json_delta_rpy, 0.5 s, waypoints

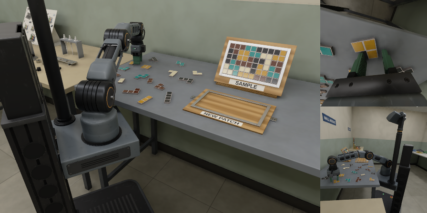R 416 514 17, -1 1 -100, 58 82 0, 41. Base. Camera -66 -810 500, 37 79 -50, 90 -43 -1

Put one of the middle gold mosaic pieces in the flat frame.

{"arm": {"position": {"x": 0.1, "y": 0.0, "z": -0.3}, "grip": 0.00}, "base": {"forward": 0.1, "left": 0.0, "turn_left": 0.0}}
